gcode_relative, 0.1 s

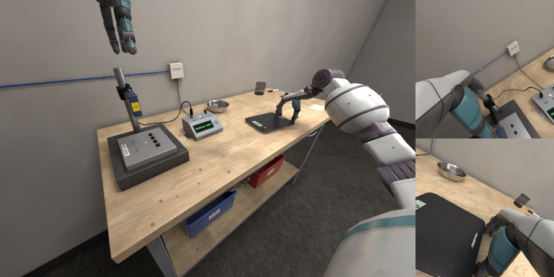R 582 -855 21, 1 3 -100, 96 -26 0, 80, tips 21 8 153, 29 108 154, 6 108 154. L 744 -136 360, 0 0 -100, -100 0 0, 119, tips 21 14 152, 30 -130 154, 6 -130 154. Camera 247 -52 360, 67 -49 -55, -59 -81 0

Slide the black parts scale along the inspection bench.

T1 G91 G1 X1.6 Y8.7 Z0.0 A0.0 B0.0 C0.0 S80.5
